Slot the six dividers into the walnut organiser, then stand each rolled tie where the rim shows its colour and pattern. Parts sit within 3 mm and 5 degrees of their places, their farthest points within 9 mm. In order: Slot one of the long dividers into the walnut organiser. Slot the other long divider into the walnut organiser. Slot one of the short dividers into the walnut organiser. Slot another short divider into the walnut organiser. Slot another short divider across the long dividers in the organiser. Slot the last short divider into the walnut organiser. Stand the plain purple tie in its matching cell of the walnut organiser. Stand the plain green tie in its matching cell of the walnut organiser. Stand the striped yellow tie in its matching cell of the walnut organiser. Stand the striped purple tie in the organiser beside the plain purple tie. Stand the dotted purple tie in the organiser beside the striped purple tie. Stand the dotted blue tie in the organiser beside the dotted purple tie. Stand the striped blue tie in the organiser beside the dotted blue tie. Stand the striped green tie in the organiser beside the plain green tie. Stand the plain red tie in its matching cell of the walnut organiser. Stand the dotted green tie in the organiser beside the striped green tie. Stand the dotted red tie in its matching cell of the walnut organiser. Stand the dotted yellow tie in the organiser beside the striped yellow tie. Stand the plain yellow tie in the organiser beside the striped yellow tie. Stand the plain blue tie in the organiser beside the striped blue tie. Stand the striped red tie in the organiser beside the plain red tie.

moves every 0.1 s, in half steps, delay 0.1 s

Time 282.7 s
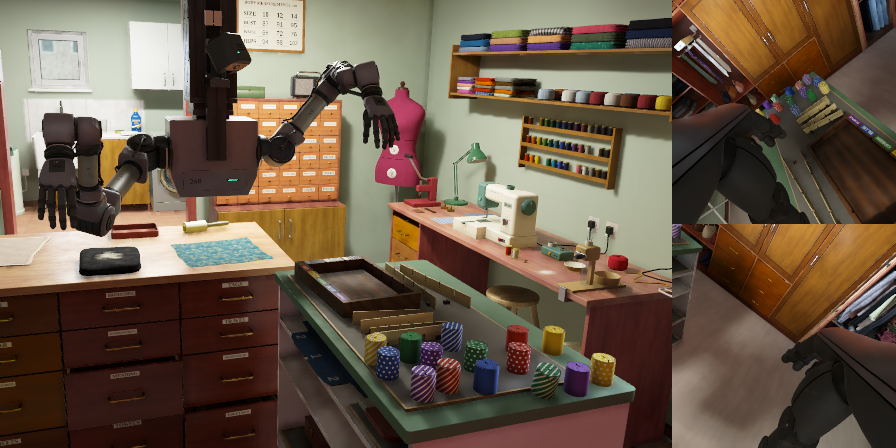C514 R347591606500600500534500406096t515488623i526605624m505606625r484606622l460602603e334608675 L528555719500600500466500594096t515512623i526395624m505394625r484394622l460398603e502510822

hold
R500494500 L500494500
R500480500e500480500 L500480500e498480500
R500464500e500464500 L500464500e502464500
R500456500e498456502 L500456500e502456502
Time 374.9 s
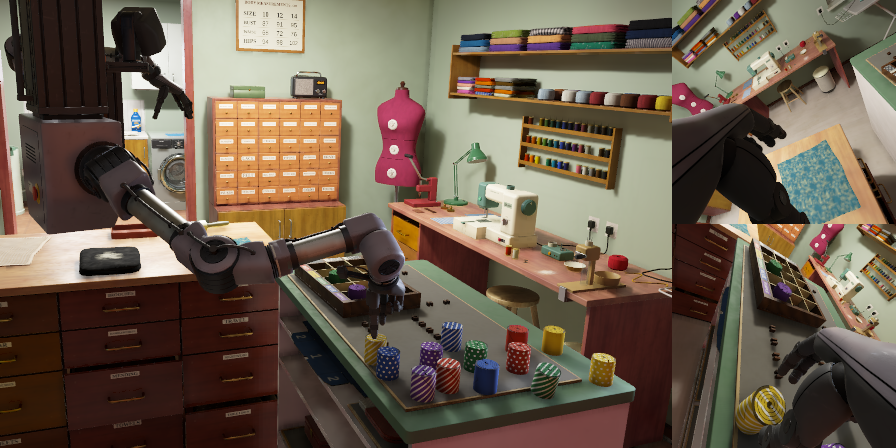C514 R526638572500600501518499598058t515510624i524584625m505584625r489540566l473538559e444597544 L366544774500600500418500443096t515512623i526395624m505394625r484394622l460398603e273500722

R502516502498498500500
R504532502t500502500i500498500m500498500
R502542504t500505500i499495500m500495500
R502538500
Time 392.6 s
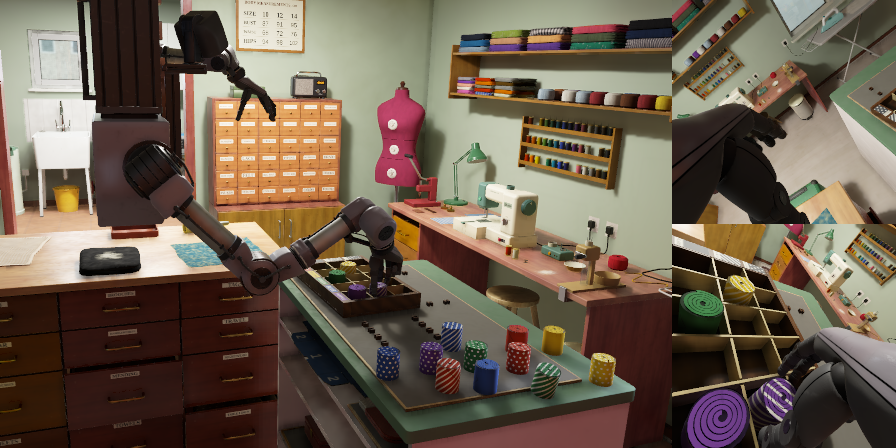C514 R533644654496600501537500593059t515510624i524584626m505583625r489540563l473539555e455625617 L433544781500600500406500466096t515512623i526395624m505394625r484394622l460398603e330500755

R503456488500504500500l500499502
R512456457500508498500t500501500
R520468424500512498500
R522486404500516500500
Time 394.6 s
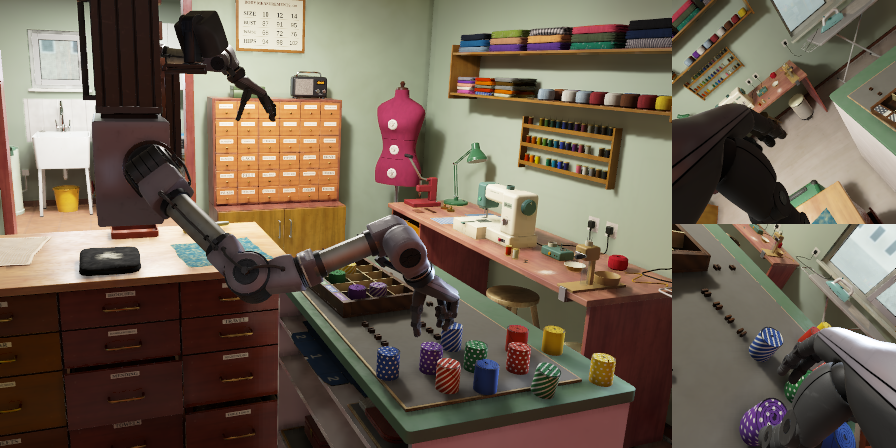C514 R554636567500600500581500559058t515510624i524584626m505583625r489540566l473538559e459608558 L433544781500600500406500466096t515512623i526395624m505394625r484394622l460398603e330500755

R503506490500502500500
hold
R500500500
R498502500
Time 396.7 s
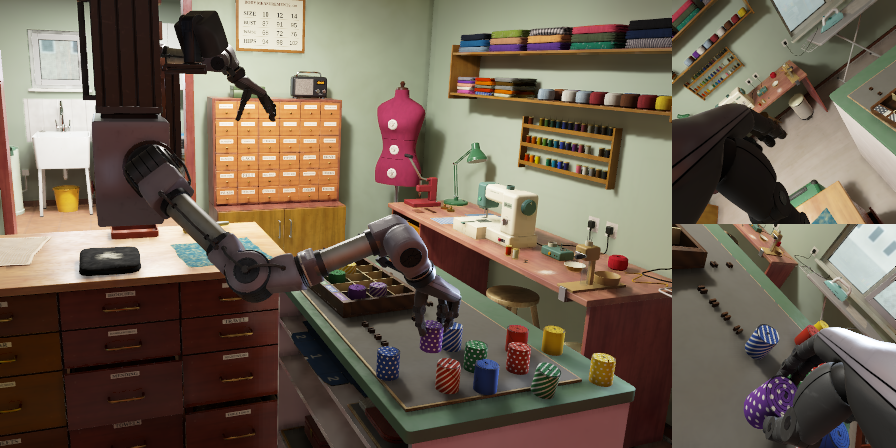C514 R555634566501600499580500560038t515520624i523574625m505573625r489540562l473538556e460607558 L433544781500600500406500466096t515512623i526395624m505394625r484394622l460398603e330500755

R491484603502482500500r500501497l500500498
R491494607500482500500
R493500607500482502500t501514497r500501497l500501498
R493498605500480502500
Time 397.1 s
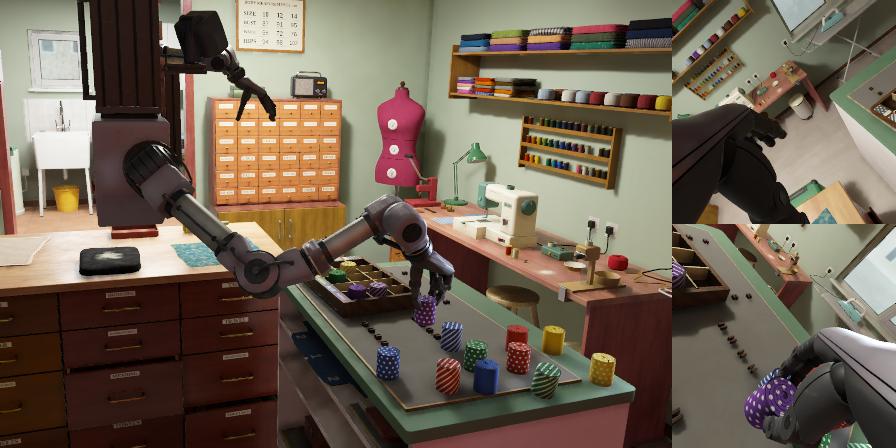C514 R554628586501600500572500569037t515520624i523572626m505571625r488541558l473538554e463611569 L433544781500600500406500466096t515512623i526395624m505394625r484394622l460398603e330500755

R493498607500480500500
R491500607502480500500r500501499l500501498
R491500607502480500500
R493500603500482500500
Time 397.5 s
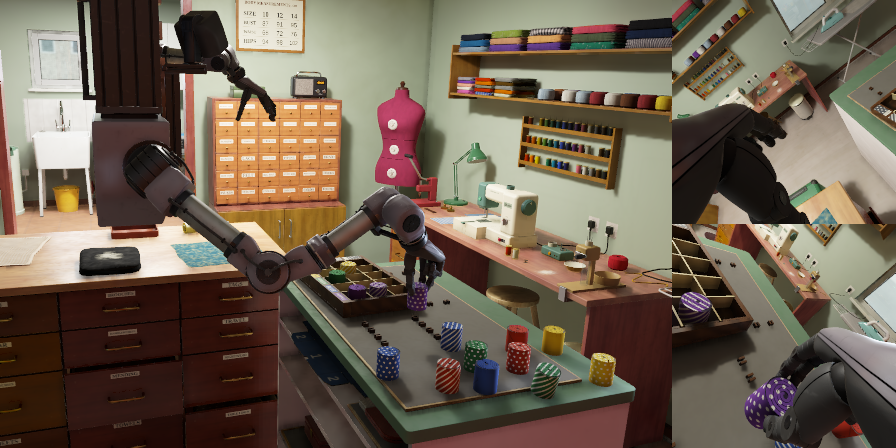C514 R552628609500600500562500579036t515520624i523572626m505571625r488542556l473539552e466614584 L433544781500600500406500466096t515512623i526395624m505394625r484394622l460398603e330500755

R493500605500482500500
R493498605500482502500
R493498605500482502500
R491500609500482500500
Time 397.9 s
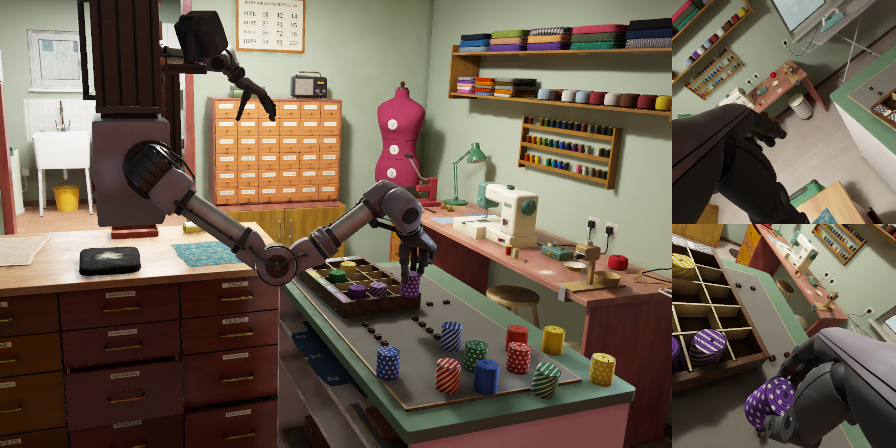C514 R550628630500600500551500586036t515521624i523572626m505571625r488543556l472539551e468613601 L433544781500600500406500466096t515512623i526395624m505394625r484394622l460398603e330500755

R491502605500484500500
R493504603502486500500
R495512579502490498500
R495520559500492498500
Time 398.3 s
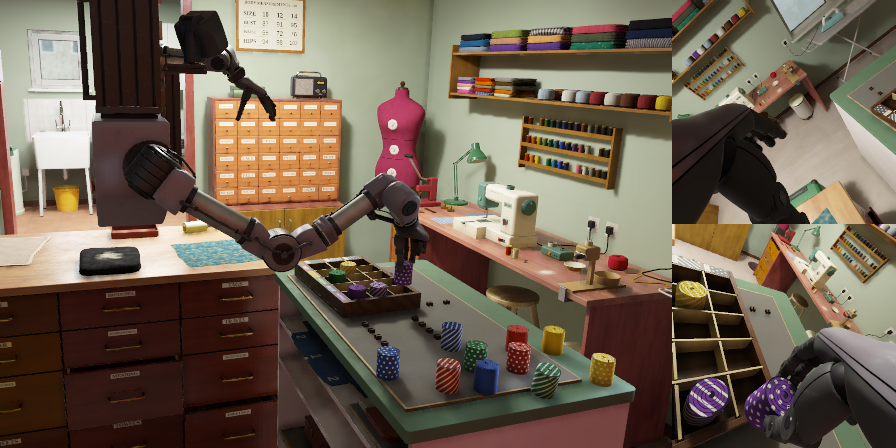C514 R549628652499600500540500592036t515521624i523572626m505571625r488543556l472539551e468610618 L433544781500600500406500466096t515512623i526395624m505394625r484394622l460398603e330500755

R496516528
hold
hold
hold
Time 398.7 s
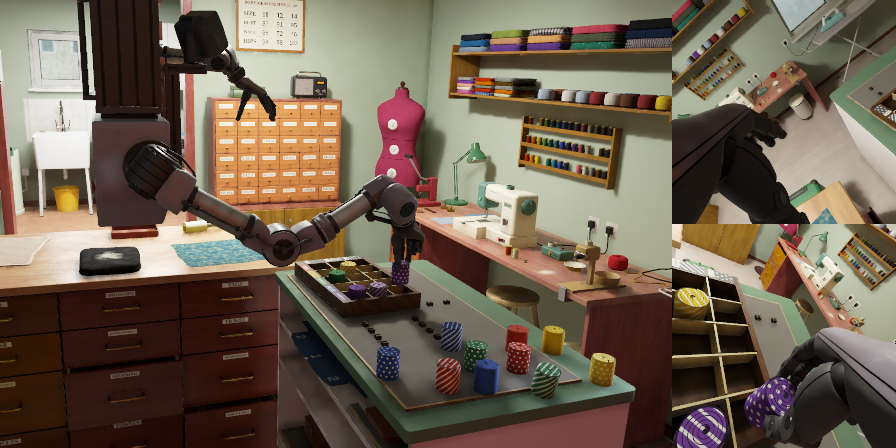C514 R548631660500600500537500593036t515521624i523572626m505571625r488543556l472539551e467609623 L433544781500600500406500466096t515512623i526395624m505394625r484394622l460398603e330500755

R500518500
R500538500
R498554500
R500556500
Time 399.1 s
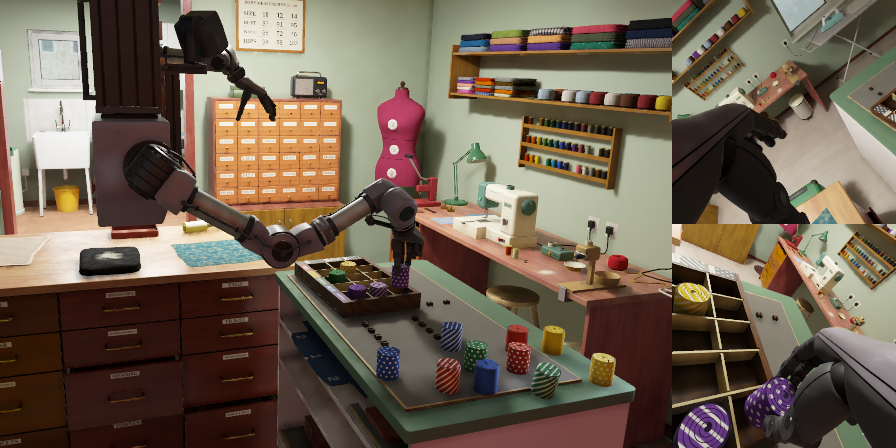C514 R548635660500600500537500593036t515521624i523572626m505571625r488543556l472539551e466611623 L433544781500600500406500466096t515512623i526395624m505394625r484394622l460398603e330500755

R500548500
R500534500t501510498i500495499m500496499l500501500
R500514500t500503500i500498500m500498500
R500506500t500499500i500501500m500501500l500499500
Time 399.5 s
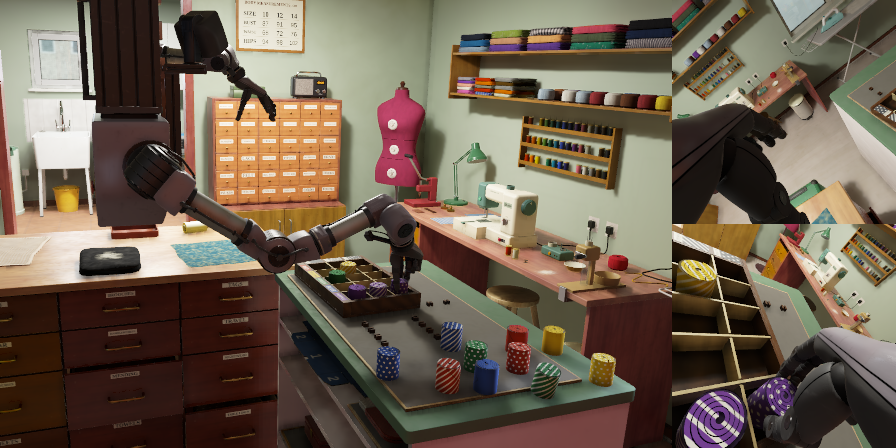C514 R548645660500600500537500593036t515521624i523572626m505572625r488543556l472540551e465613622 L433544781500600500406500466096t515512623i526395624m505394625r484394622l460398603e330500755

R500500500l500499500
R500498500i500501500m500501500
R500496500t500500499i500501500m500501500
Rt500498500i500503500m500503500
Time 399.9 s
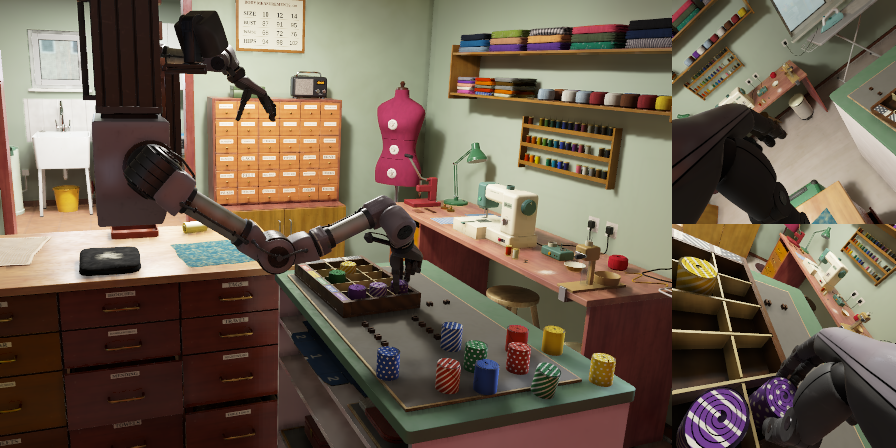C514 R548645660500600500537500593041t515518624i523574626m505573625r488543556l472539551e464614622 L433544781500600500406500466096t515512623i526395624m505394625r484394622l460398603e330500755

R500496500t500494500i501508500m500507500r500499503l500499502
Rt500491501i501509500m500510500r500498506l500499504
Rt500494500m500507500r500497507l500500506
Rr500499506l500499505
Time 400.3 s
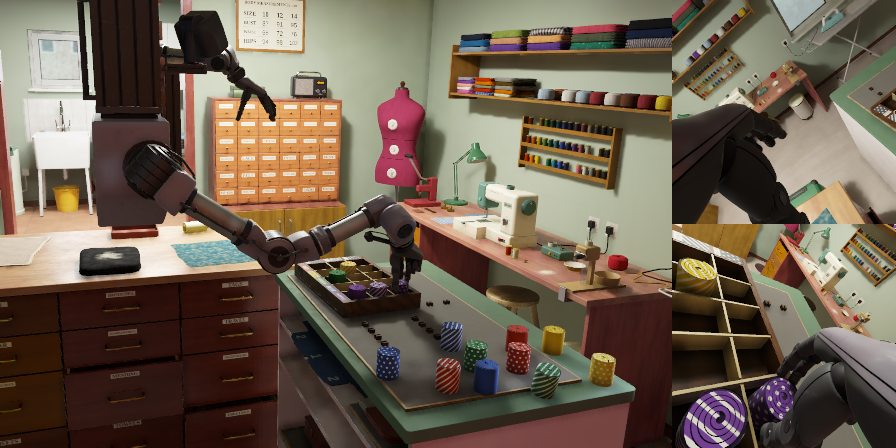C514 R548644660500600500537500593056t515511625i524583626m505582625r489541560l473538554e464613622 L433544781500600500406500466096t515512623i526395624m505394625r484394622l460398603e330500755

R500496500r500500504l500499504
R500476496l500499503
R499456486i500499499r500500502
R494454454
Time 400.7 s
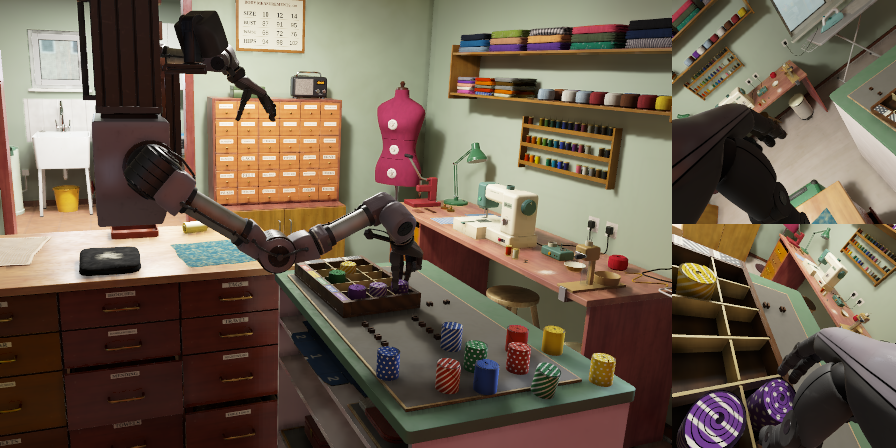C514 R547641660500600500537500593058t515510624i524584626m505583625r489540565l473537559e465613622 L433544781500600500406500466096t515512623i526395624m505394625r484394622l460398603e330500755

R487470421
R484488399500502500500
R485496395
R483502395
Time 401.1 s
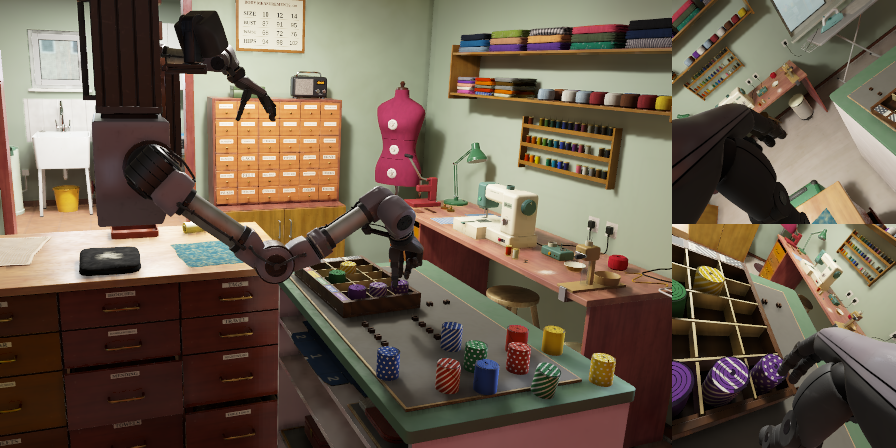C514 R545636643501600500538499593058t515510624i524583625m505583625r489540566l473537559e465616612 L433544781500600500406500466096t515512623i526395624m505394625r484394622l460398603e330500755

R485500393500502502500
R483502393
R485500393
R483502395500502500500
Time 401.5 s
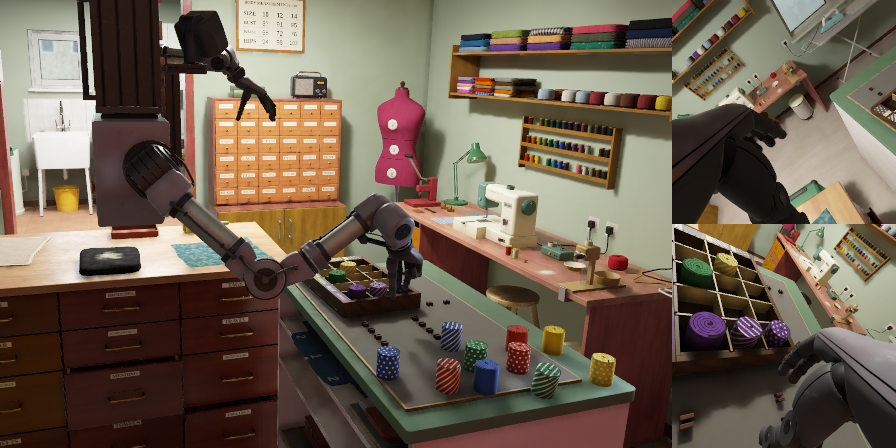C514 R542636621501600500539500592058t515510624i524583625m505583625r489540566l473537559e462620592 L433544781500600500406500466096t515512623i526395624m505394625r484394622l460398603e330500755

R485500395
R483502393500502502500
R485500395
R483500397500502500500
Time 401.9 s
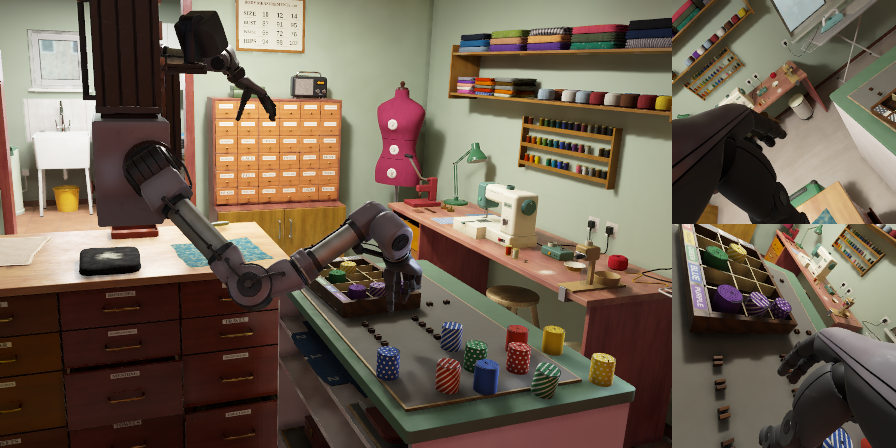C514 R538636599500600500540500592058t515510624i524583625m505583625r489540566l473537559e457618570 L433544781500600500406500466096t515512623i526395624m505394625r484394622l460398603e330500755

R485500395500502500500
R485502393500502500500
R485502395
R483500395500502500500
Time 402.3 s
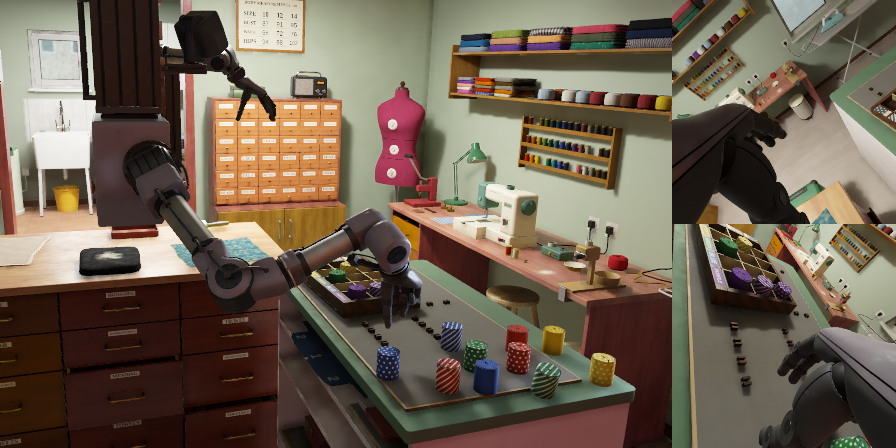C514 R536636580501600500541500591058t515510624i524583625m505583625r489540566l473537559e451610550 L433544781500600500406500466096t515512623i526395624m505394625r484394622l460398603e330500755

R484500399
R487508417500502502500
R491516443
R496514470
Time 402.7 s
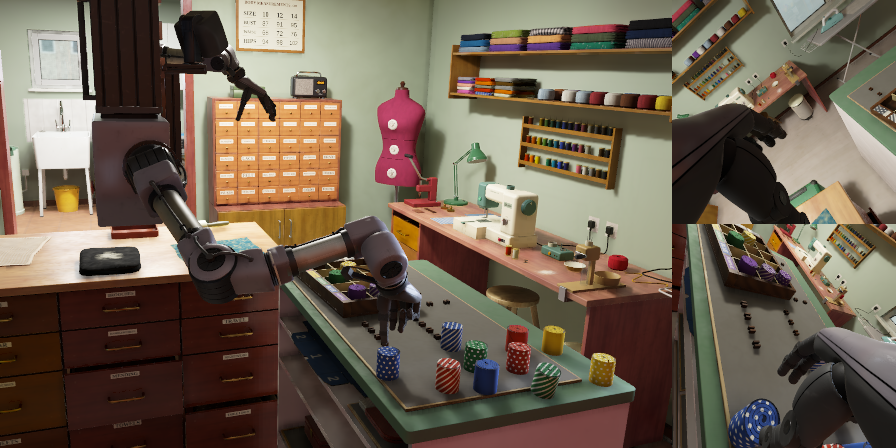C514 R532637559500600500542500591058t515510624i524583625m505583625r489540566l473537559e445600537 L433544781500600500406500466096t515512623i526395624m505394625r484394622l460398603e330500755

hold
R500500500
hold
R500504500
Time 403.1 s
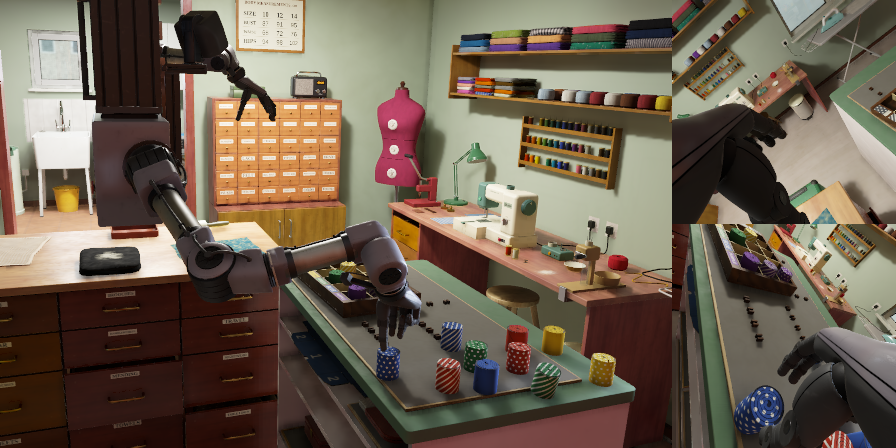C514 R532638555500600500542500591058t515510624i524583625m505583625r489540566l473537559e444599536 L433544781500600500406500466096t515512623i526395624m505394625r484394622l460398603e330500755

R500518502
R500532502500502498500t500502500i500498500m500498500
R498540502t500506500i499494500m500495500
R498538500
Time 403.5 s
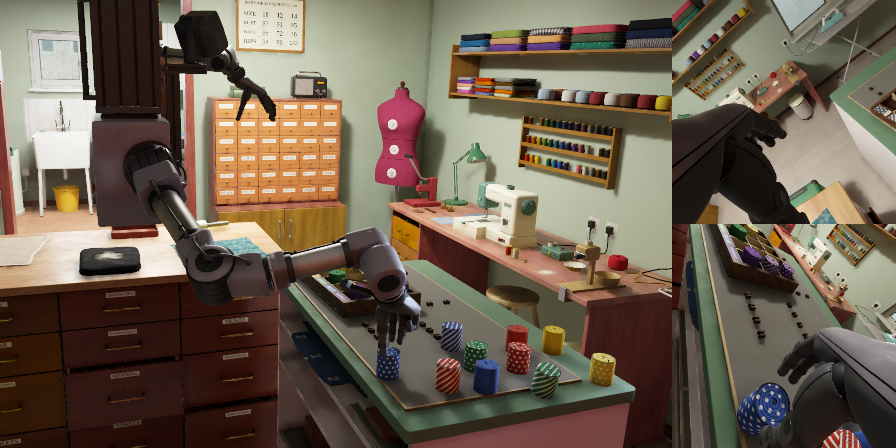C514 R532642556500600500542500591058t515510624i524583625m505583625r489540566l473537559e444600537 L433544781500600500406500466096t515512623i526395624m505394625r484394622l460398603e330500755

R500526502t500505500i500495500m500495500
R500514500t500504500i500496500m500495500
R500502500t500504500i500496500m500495500
Rt500504500i500501500m500495500
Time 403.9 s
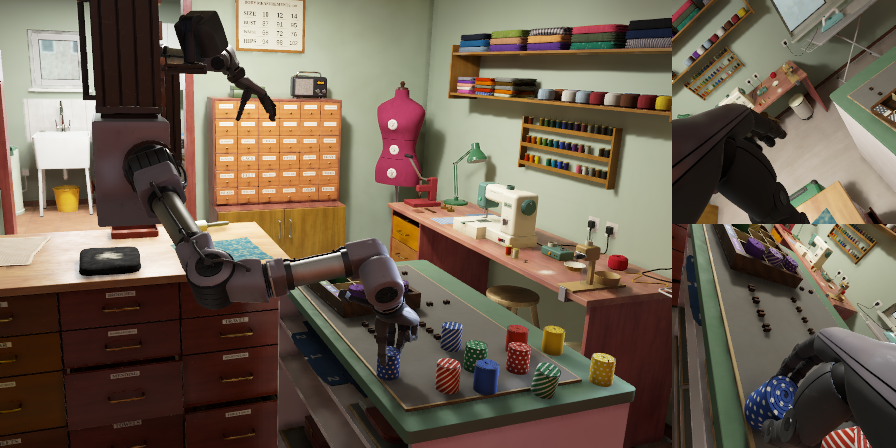C514 R532647556501600500543499590044t515517624i523576625m505576625r489540566l473537559e443603538 L433544781500600500406500466096t515512623i526395624m505394625r484394622l460398603e330500755

Rt501501500i500500501m500499500
Rt501507499i500497500m500497499r500500498l500500499
R500496500t501512498i500494499m500495498r500500497l500500497
R500472500t501514498i500493499m500493498
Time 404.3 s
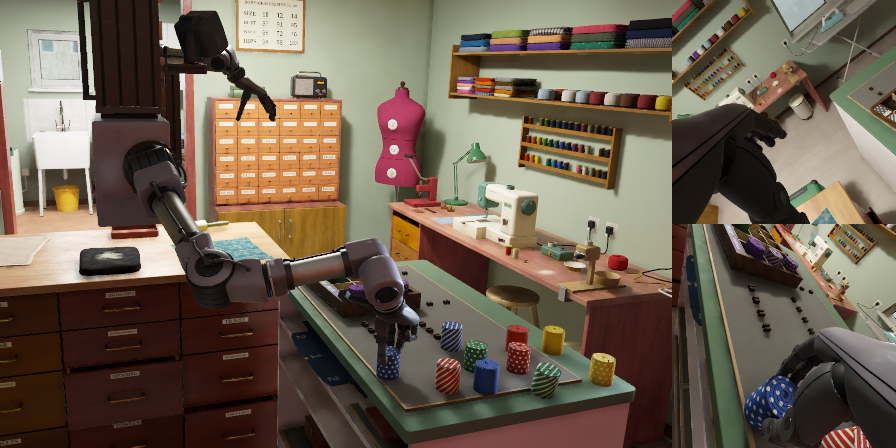C514 R532647556501600500543500590042t515518624i523576625m505575625r489540565l473537559e443603538 L433544781500600500406500466096t515512623i526395624m505394625r484394622l460398603e330500755

R500442504t501515498i499493499m500492498r500500497
R504418520i499493499r500500497l500500498
R504410544500498500500t500513498i499492499m500492498l500500498
R506436576r500500497l500500498
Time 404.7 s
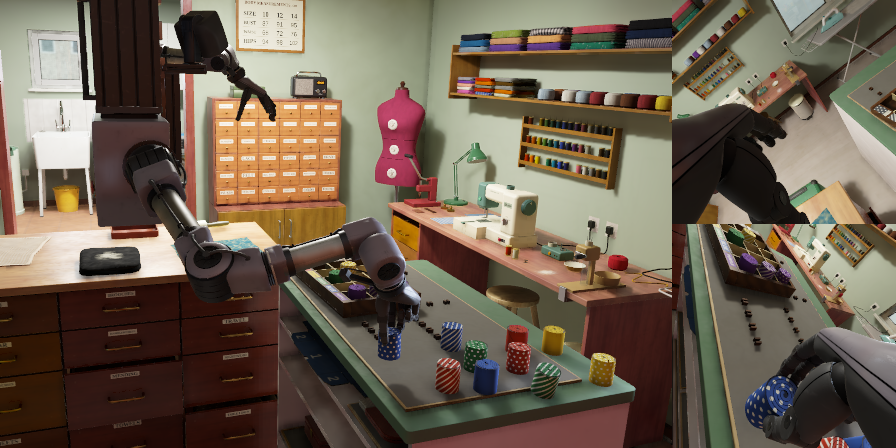C514 R532637557501600500543500590039t515520624i523574625m505574625r489540562l473537556e444599535 L433544781500600500406500466096t515512623i526395624m505394625r484394622l460398603e330500755

R508466600500498502500l500500498
R510490614500498502500i500494499r500501497l500501498
R510496616500498500500
R508500618
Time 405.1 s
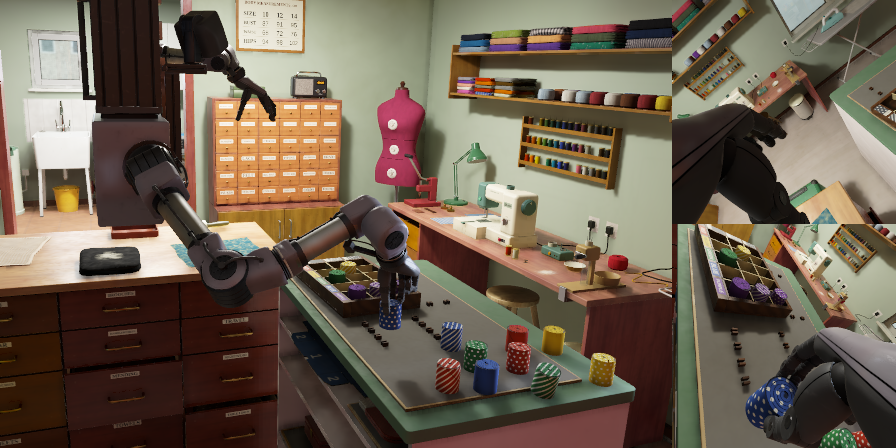C514 R534628579500600500541500591037t514520624i523573625m505572625r488541558l473538553e450605544 L433544781500600500406500466096t515512623i526395624m505394625r484394622l460398603e330500755

R508500616500498500500t501513497r500501498l500501498
R510500614
R510500616500498500500
R510500618500498500500
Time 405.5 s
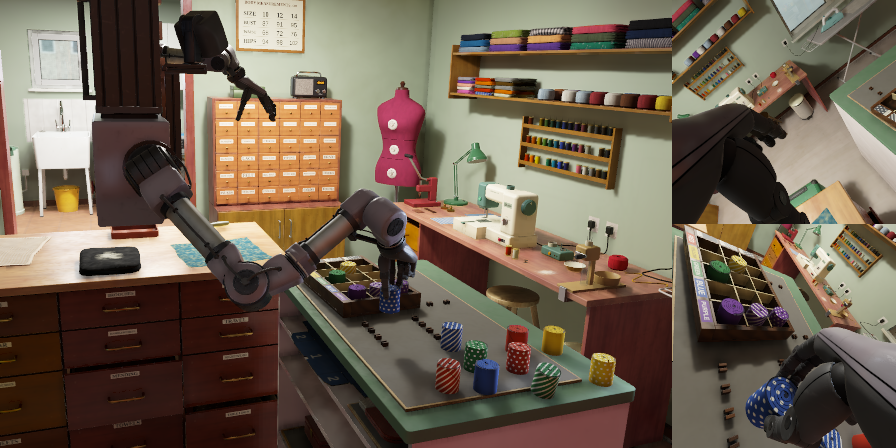C514 R535628603500600500540500592037t514521624i523573625m505572625r488542556l473539551e457616565 L433544781500600500406500466096t515512623i526395624m505394625r484394622l460398603e330499755

R510500616500496500500t501512498r500501500l500501500
R510500614
R508500616
R508500618
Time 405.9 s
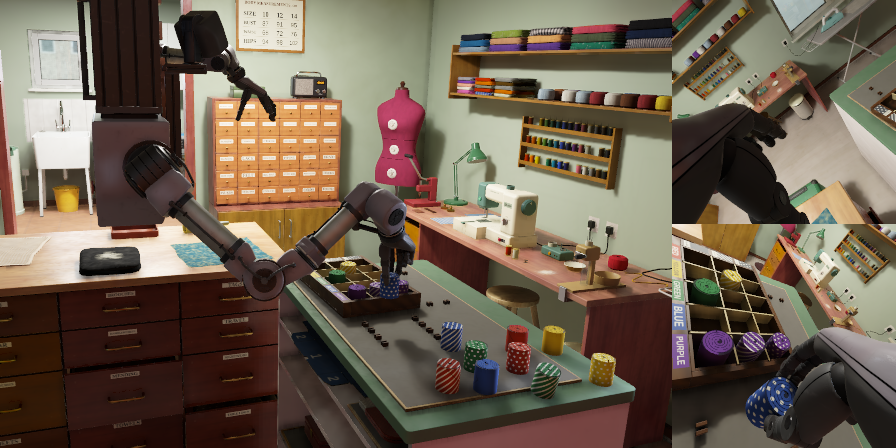C514 R537628627500600500539500592037t514521624i523573625m505572625r488543556l472540551e462620590 L433544781500600500406500466096t515512623i526395624m505394625r484394622l460398603e330499755

R508500616500498500500
R509500612
R510500614500498498500
R510500616500498498500
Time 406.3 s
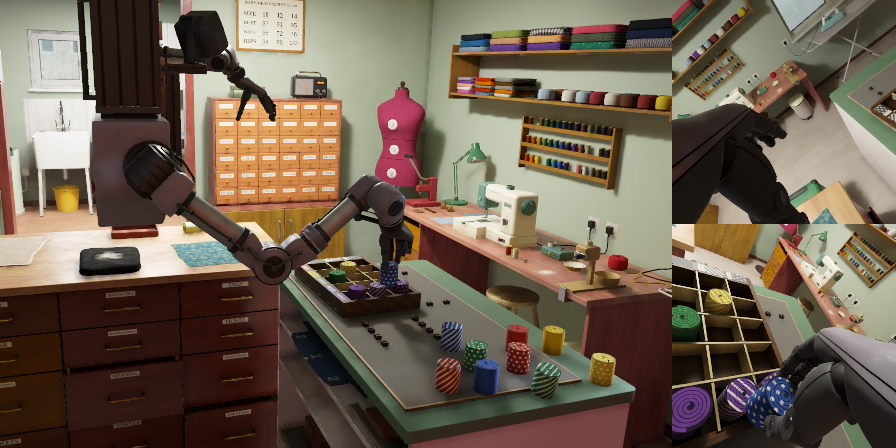C514 R539628652500600500538500593037t514521624i523573625m505572625r488543556l472540551e463618614 L433544781500600500406500466096t515512623i526395624m505394625r484394622l460398603e330499755

R509504610
R508514590
R503522564500498500500
R501516534
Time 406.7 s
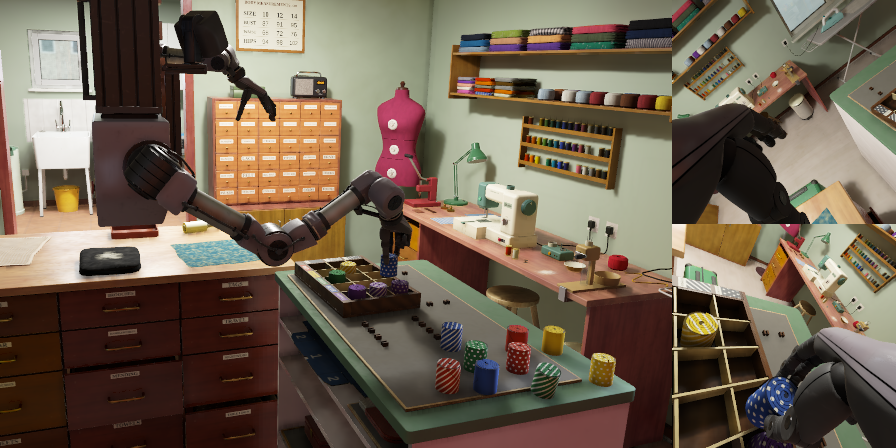C514 R541630673500600499537501593037t514521624i523573625m505572625r488543556l472540551e462611631 L433544781500600500406500466096t515512623i526395624m505394625r484394622l460398603e330500755

R501506510
hold
hold
R502516500
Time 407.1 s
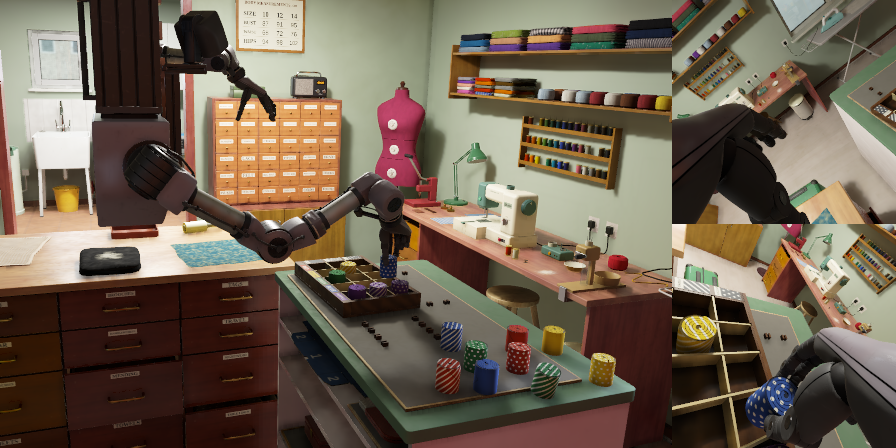C514 R541632675500600499536501593037t514521624i523573625m505572625r488543556l472540551e462610634 L433544781500600500406500466096t515512623i526395624m505394625r484394622l460398603e330500755

R502536500
R500552498502502500500
R500556498502502500500
R502546498
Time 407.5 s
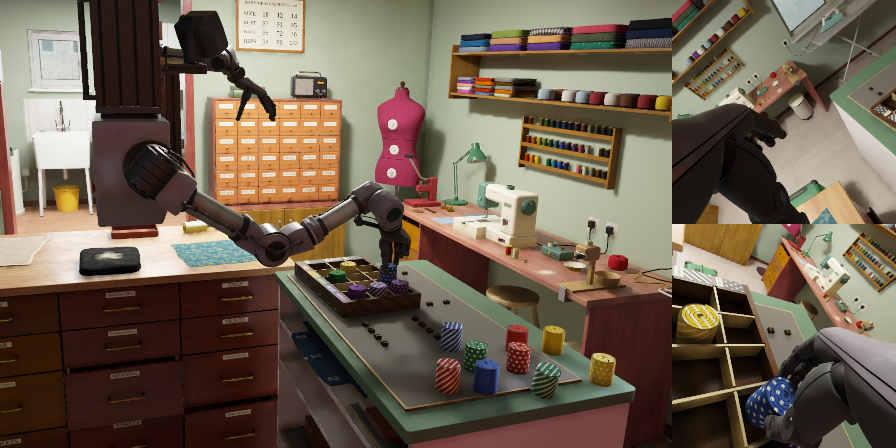C514 R541639675500600500537500593037t514521624i523573625m505572625r488543556l472540551e460612633 L433544781500600500406500466096t515512623i526395624m505394625r484394622l460398603e330500755

R502530500t501509498i500496499m500495499
R502514500t500503500i500499500m500498500
Rt500499500i500501500m500501500
R500498500
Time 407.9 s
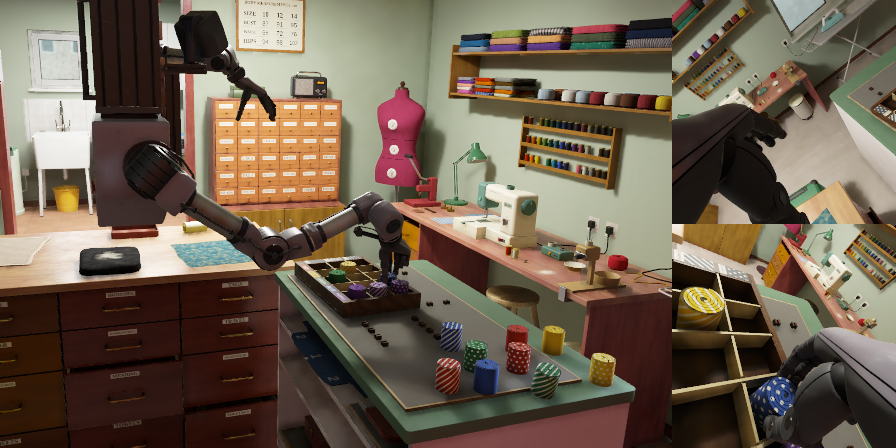C514 R541645675500600500537500593038t514520624i523573625m505573625r488543556l472540551e459614632 L433544781500600500406500466096t515512623i526395624m505394625r484394622l460398603e330500755

Ri500501500m500501500
R500496500t500499500i500501500m500501500
Rt500498500i500503500m500503500
R500496500t500493500i501507500m500507500r500499503l500499502
R500498500t501491500i501508500m500508500r500498506l500499504
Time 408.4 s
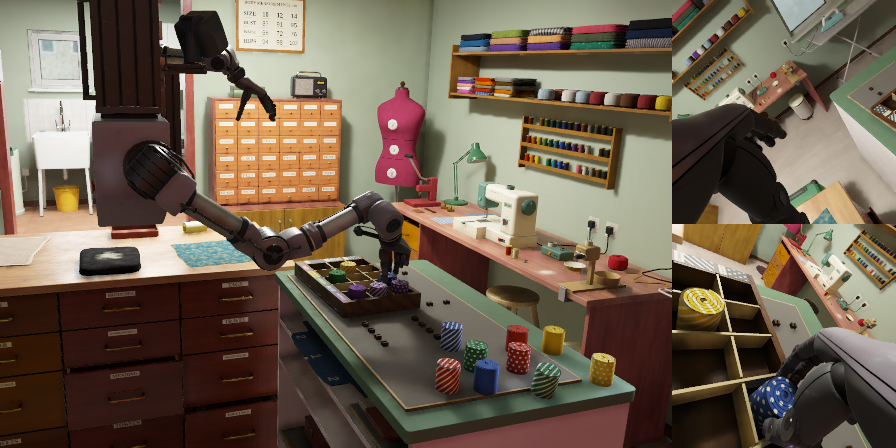C514 R541645675500600500537500593043t514518624i523576625m505575625r488543556l472540551e459614632 L433544781500600500406500466096t515512623i526395624m505394625r484394622l460398603e330500755

Rt501494500r500497507l500499504
Rr500499506l500499505
R500496500r500500504l500499504
R502474496500502500500l500499503
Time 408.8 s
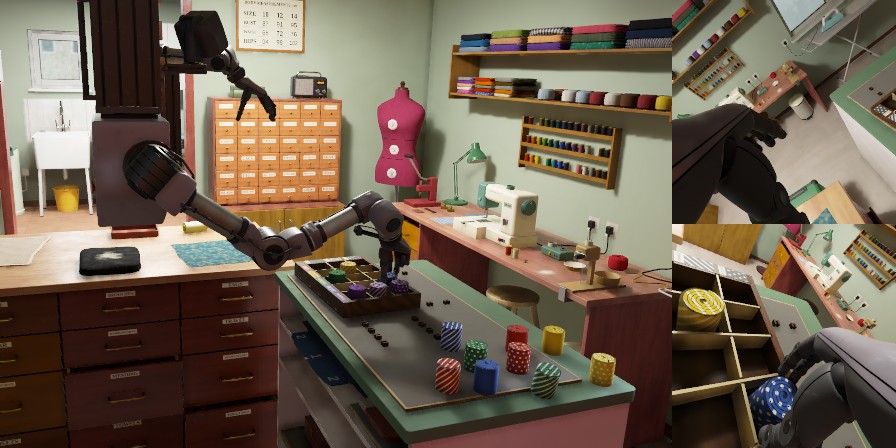C514 R541645675500600500537500593058t515510624i524583625m505583625r489540563l473539556e459614632 L433544781500600500406500466096t515512623i526395624m505394625r484394622l460398603e330500755

R507452485500506500500
R518452452500514500500r500500501l500500501
R529472419500522502500l500500501
R536490399500526502500
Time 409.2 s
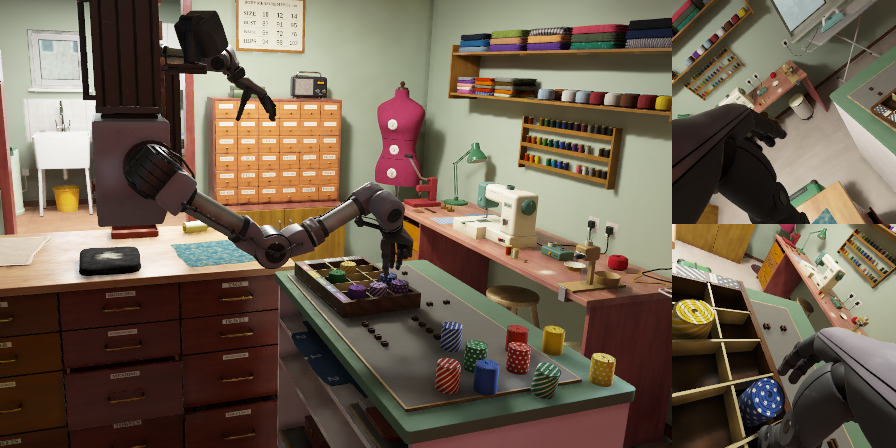C514 R543637671500600501542500591058t515510624i524584625m505583625r489541565l473538559e461613630 L433544781500600500406500466096t515512623i526395624m505394625r484394622l460398603e330500755

R539496396500528500500
R537500397498530500500
R537500397500532500500
R537502397500532500500
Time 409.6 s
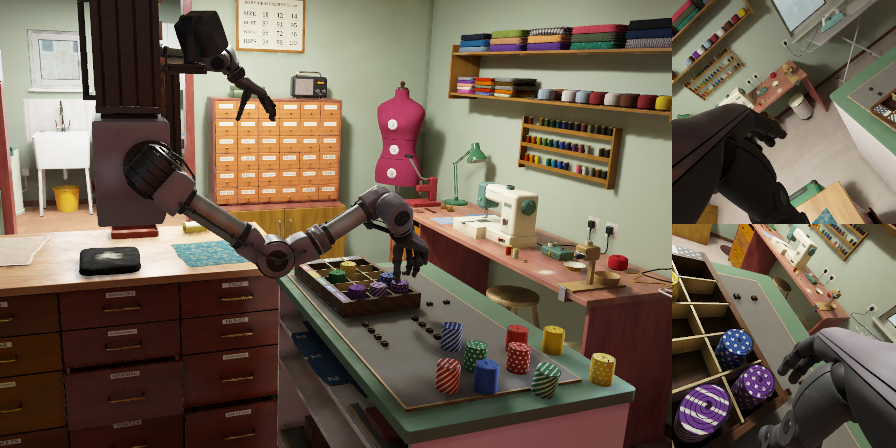C514 R550636652499600501557500582058t515510624i524584625m505583625r489541566l473538560e465615617 L433544781500600500406500466096t515512623i526395624m505394625r484394622l460398603e330500755

R539502394498534500500
R540500398498532500500
R539500396500532498500
R537500395500532498500
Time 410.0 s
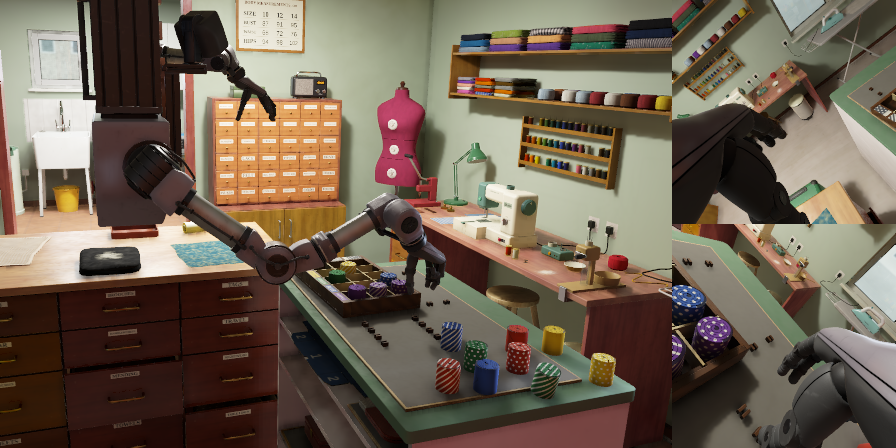C514 R559636628499600500577501564058t515510624i524584625m505583625r489541566l473538560e467615604 L433544781500600500406500466096t515512623i526395624m505394625r484394622l460398603e330500755

R537502395498532500500
R540500398498530500500
R538500400500526498500
R531508415500522498500
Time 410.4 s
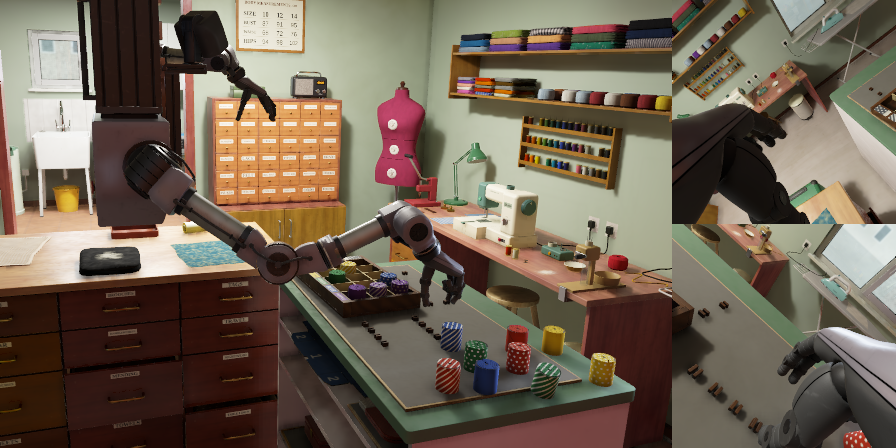C514 R567636606499600500589501546058t515510624i524584625m505583625r489541566l473538560e470611594 L433544781500600500406500466096t515512623i526395624m505394625r484394622l460398603e330500755

R521516438498516500500
R511514469498510500500
hold
hold
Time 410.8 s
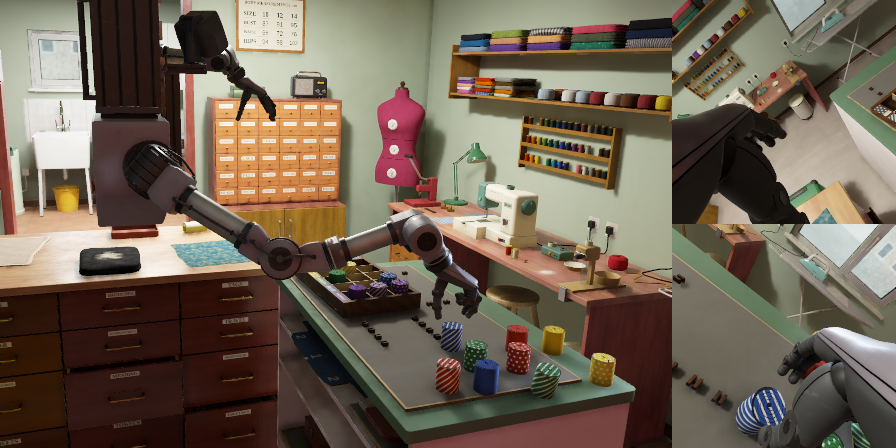C514 R572638593499600500594501535058t515510624i524584625m505583625r489541566l473538560e472607589 L433544781500600500406500466096t515512623i526395624m505394625r484394622l460398603e330500755

hold
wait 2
R500500502
hold
hold
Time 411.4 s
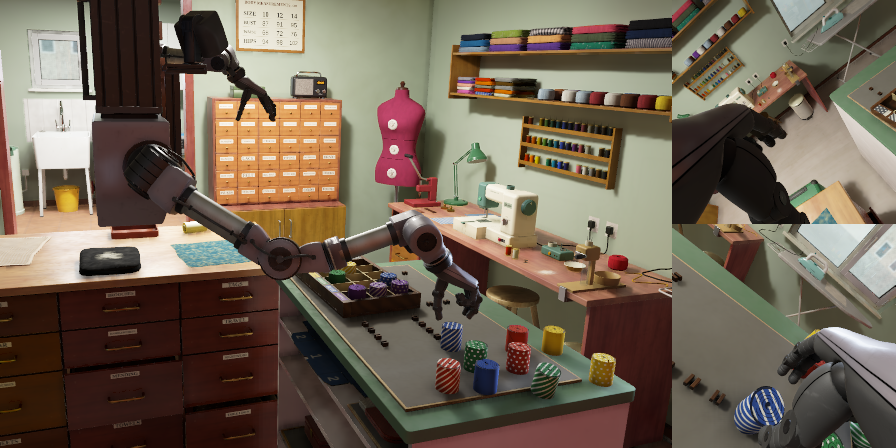C514 R572638592499600500594501534058t515510624i524584625m505583625r489541566l473538560e472607589 L433544781500600500406500466096t515512623i526395624m505394625r484394622l460398603e330500755

hold
R498516500502498500500
R498534500t500502500i500498500m500498500
R498544500t500506500i500495500m500495500
R500540502
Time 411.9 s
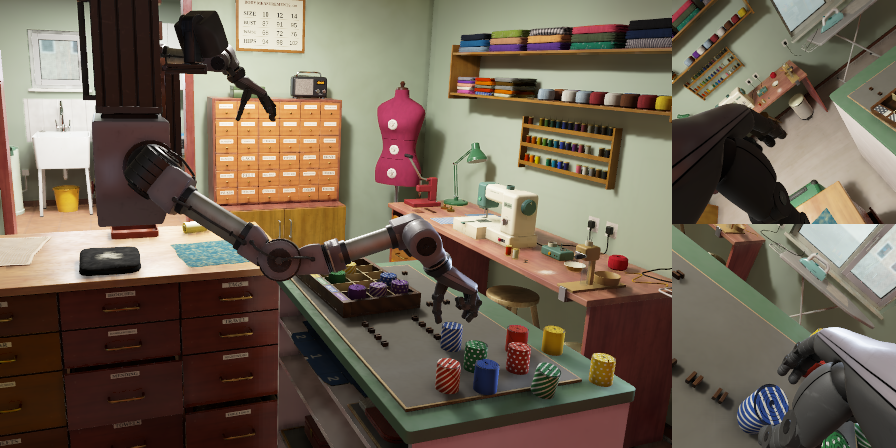C514 R572642592499600500594500535058t515510624i524583625m505583625r489541566l473538560e471608589 L433544781500600500406500466096t515512623i526395624m505394625r484394622l460398603e330500755

R500528500t500505500i500495500m500495500
R500512500500500498500t500504500i500495500m500495500
Rt500504500i500495500m500495500
Ri500495500m500495500
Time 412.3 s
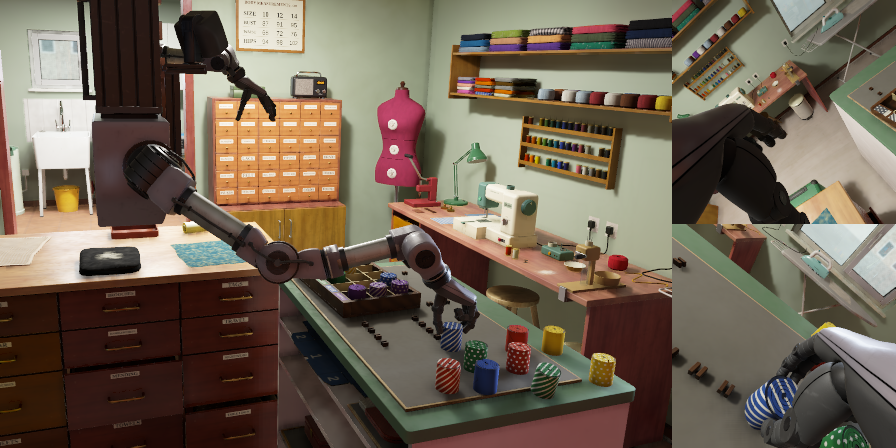C514 R572647592500600501594500535047t515516624i523578625m505578625r489541566l473538560e470609589 L433544781500600500406500466096t515512623i526395624m505394625r484394622l460398603e330500755

Rt500499500i500499500m500499500
Rt500506499i500498499m500498499r500500499l500500499
R500496500t501512498i500496499m500496498r500500497l500500497
R500474500t501515497i500494499m500494498
